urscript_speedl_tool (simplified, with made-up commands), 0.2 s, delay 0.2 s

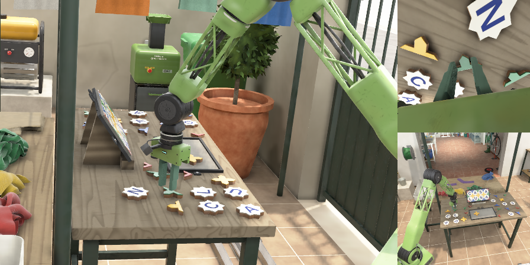R -28 670 1631, 0 100 0, -76 0 65, 30. Base. Camera 699, 3 29 96, 100 -9 0

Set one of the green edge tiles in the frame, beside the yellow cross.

speedl(in_tool([0.000, 0.000, 0.052, 0.01, 0.00, -0.04]), a=5)
rq_move(232)
set_base([0.000, 0.000, 0.00])
